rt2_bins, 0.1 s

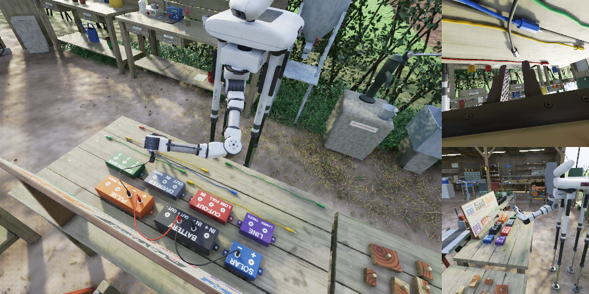R 607 -285 61, -57 -47 -68, 64 -76 0, 22. Base. Camera 1208 311 854, -67 -24 -71, -42 90 9

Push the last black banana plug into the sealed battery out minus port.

0 127 127 127 128 128 128 205 128 128 128
